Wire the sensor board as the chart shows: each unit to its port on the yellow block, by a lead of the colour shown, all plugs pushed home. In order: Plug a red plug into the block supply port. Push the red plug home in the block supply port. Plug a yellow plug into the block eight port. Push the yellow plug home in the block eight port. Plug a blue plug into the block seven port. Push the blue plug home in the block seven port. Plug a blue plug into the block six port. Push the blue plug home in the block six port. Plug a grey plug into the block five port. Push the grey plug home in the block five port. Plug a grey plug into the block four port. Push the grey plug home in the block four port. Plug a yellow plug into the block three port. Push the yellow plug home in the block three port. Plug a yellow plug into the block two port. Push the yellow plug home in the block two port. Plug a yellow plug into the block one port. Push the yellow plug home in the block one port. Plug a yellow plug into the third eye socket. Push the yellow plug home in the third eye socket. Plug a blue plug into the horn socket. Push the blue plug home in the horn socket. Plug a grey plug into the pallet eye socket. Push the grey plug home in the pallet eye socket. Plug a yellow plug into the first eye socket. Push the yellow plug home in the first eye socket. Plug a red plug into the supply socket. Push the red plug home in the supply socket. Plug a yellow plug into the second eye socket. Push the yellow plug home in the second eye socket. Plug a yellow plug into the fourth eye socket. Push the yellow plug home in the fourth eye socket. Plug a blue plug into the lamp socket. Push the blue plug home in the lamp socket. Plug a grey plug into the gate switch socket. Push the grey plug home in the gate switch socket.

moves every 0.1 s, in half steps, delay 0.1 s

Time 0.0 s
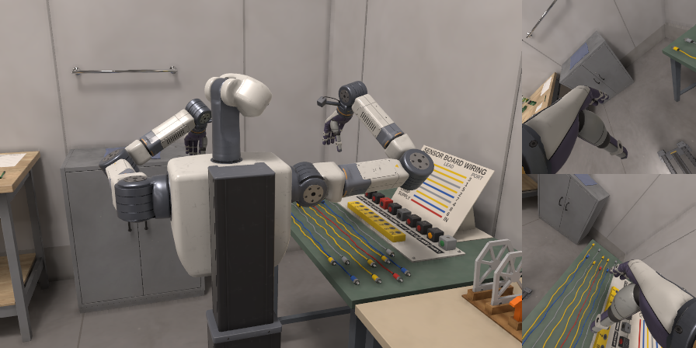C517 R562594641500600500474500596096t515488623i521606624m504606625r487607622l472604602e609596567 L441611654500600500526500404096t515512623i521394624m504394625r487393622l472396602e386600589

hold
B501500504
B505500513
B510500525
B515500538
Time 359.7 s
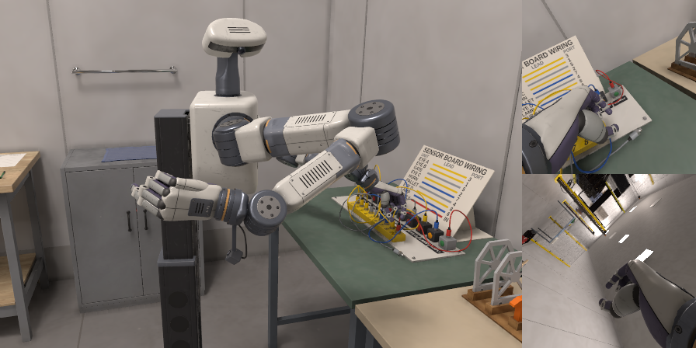C517 R444568442420475555445492417012t515528625i515566625m506544574r490540566l478539559e557548482 L614651606522593472404516478011t515471624i515434625m507456574r490460566l478461560e527611680

L484552501467482504500
L487552501467484504500
L487552501469484503500
L489552500475486503500
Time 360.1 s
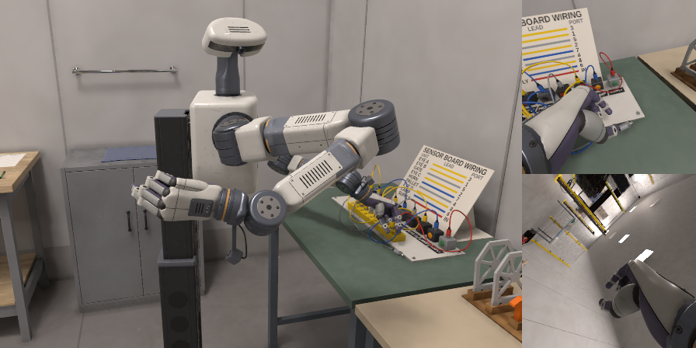C517 R444568442420475555445492417012t515528625i515566625m506544574r490540566l478539559e557548482 L611661606524585453407506463011t515471624i515434625m507456574r490460566l478461560e519619680

L490546498480490503500
L493528499487494501500
L497510500
hold
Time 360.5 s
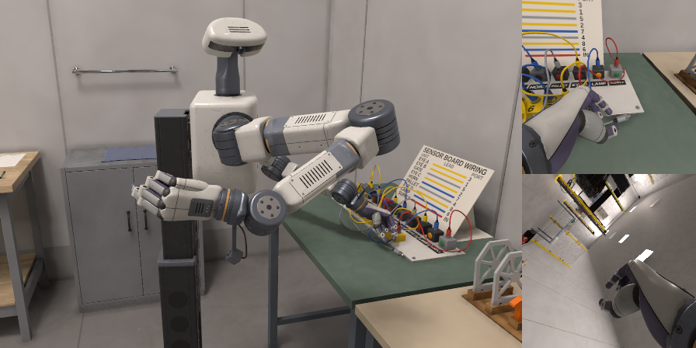C517 R444568442420475555445492417012t515528625i515566625m506544574r490540566l478539559e557548482 L609669606526579444410500457011t515471624i515434625m507456574r490460566l478461560e513624678

hold
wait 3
L510506487
L520514478e521506476
L523520475e521506473
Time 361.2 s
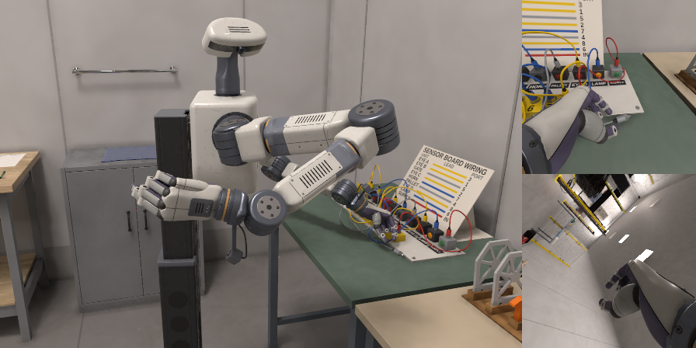C517 R444568442420475555445492417012t515528625i515566625m506544574r490540566l478539559e557548482 L610669605526579444410500457011t515471624i515434625m507456574r490460566l478461560e513625677

L520520480
L511520489
L503518494
L496514499500498500500
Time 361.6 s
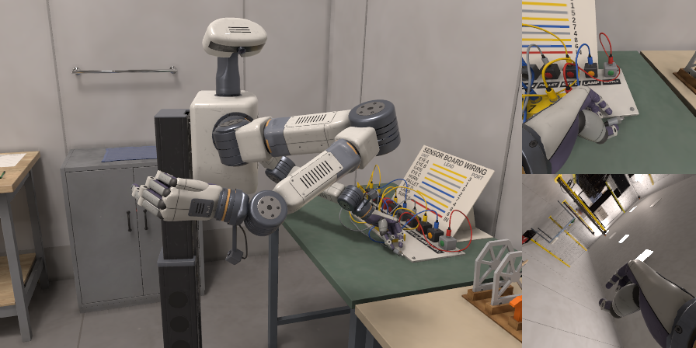C517 R444568442420475555445492417012t515528625i515566625m506544574r490540566l478539559e557548482 L614674600526579444410500457011t515471624i515434625m507456574r490460566l478461560e517627672

L494506497
L492502494
L492500494
L490500496
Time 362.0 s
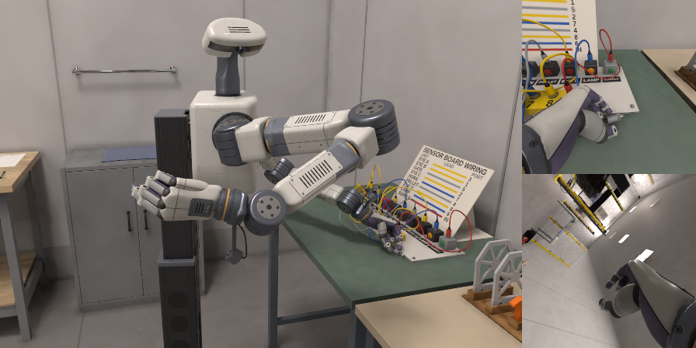C517 R444568442420475555445492417012t515528625i515566625m506544574r490540566l478539559e557548482 L613675600527579444410500456011t515471624i515434625m507456574r490460566l478461560e516628671

L492500497
L494502497
L499504499
L500508500i500501500
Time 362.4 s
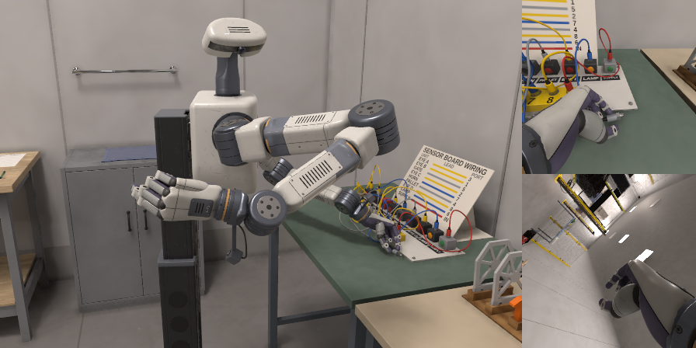C517 R444568442420475555445492417012t515528625i515566625m506544574r490540566l478539559e557548482 L611675599527579444410500456011t515471624i515434625m507456574r490460566l478461560e515628671

L500512500
L499512501
L500508500
hold
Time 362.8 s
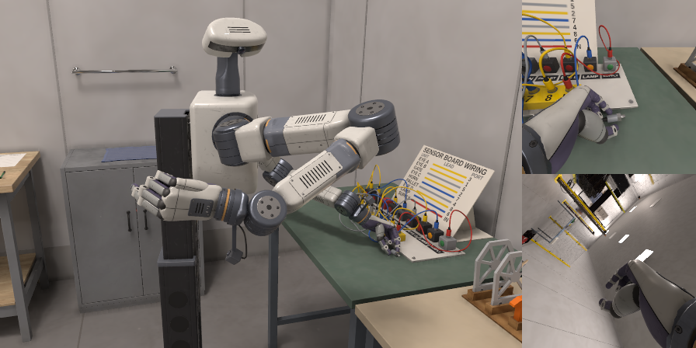C517 R444568442420475555445492417012t515528625i515566625m506544574r490540566l478539559e557548482 L611677599527579444410500456011t515472624i515435625m507457574r490460566l478461560e515629670

L500504500
hold
hold
Lt499495500i500504500
hold
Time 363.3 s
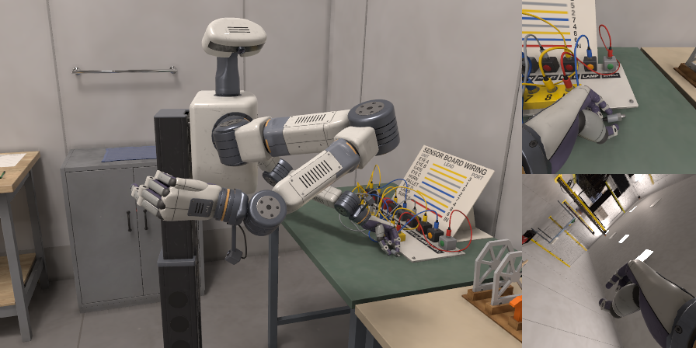C517 R444568442420475555445492417012t515528625i515566625m506544574r490540566l478539559e557548482 L611677599527579444410500456011t516471624i515435625m507457574r490460566l478461560e514629670

Lt499495500i500504500
Lt499495500i500504500
Lt499495500i501505500
Lt499496499i500503499
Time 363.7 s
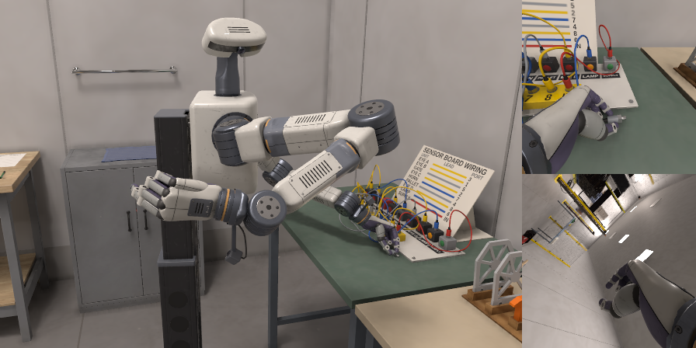C517 R444568442420475555445492417012t515528625i515566625m506544574r490540566l478539559e557548482 L611677599527579444410500456004t516467625i515439626m507457574r490460566l478461560e514629670

Lt500490496i502509496m500500498r500500498l501499498
Lt500483493i502515494m500500497r500500497
Lt500482493i503516494m500500497l501499497
Lm500500497r500500497
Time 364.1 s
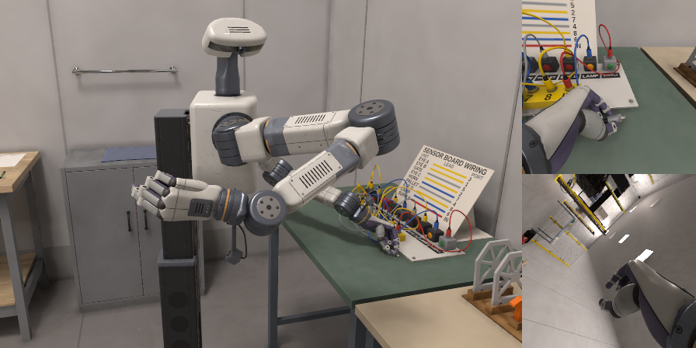C517 R444568442420475555445492417012t515528625i515566625m506544574r490540566l478539559e557548482 L611677599527579444410500456002t517465624i516440625m507456572r490459564l479460558e514629670

Lm500500497r500500497l500500498
L496496501m500500497r500500497l500500498
L489484503i502516494m500500497r500500497l500500498
L476470504500502500500t500489497i501511497m500500497l500499498
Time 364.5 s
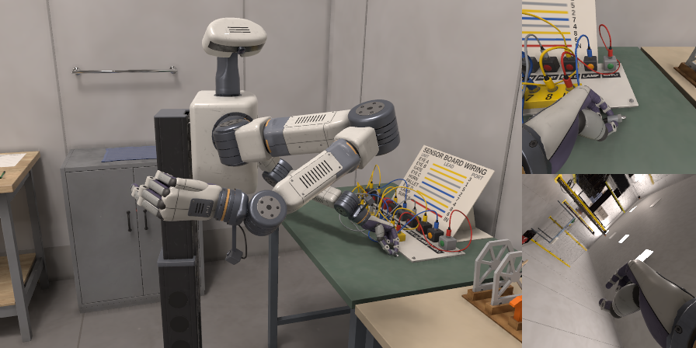C517 R444568442420475555445492417012t515528625i515566625m506544574r490540566l478539559e557548482 L610677599527579445410500456002t516465624i516440625m507456568r490460560l479460555e514629671

L460464505500506500500t500494498i500507498m500500497r500499497l500499498e484484535
L443464508500512500500m500500497l500499498e475476552
L428470512500524500500t500492498m500499498l500499498e468466568
L414476518500534500500t501490497i502509497m500499498r499499499e461456577
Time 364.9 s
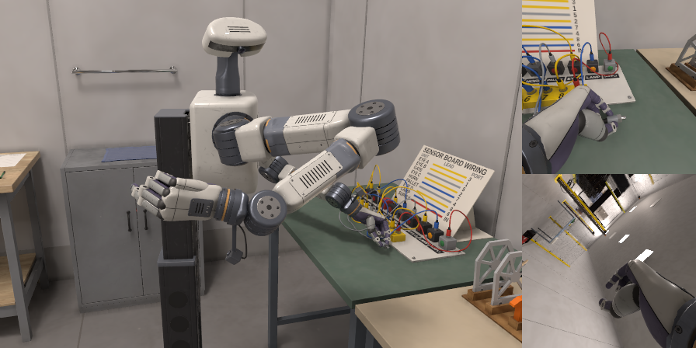C517 R444568442420475555445492417012t515528625i515566625m506544574r490540566l478539559e557548482 L600670601523579443407500462003t516466624i516440625m507456564r490459557l478459552e511626678

L409480522500536500500t501488496i502511496r499499499e460446579
L408484529499536501500t501486495i502513495l500500499e461436577
L409482536499538501500t501485495i502514495r500499499e463422576
L415478544506534497500t502483494i503516494e461420569
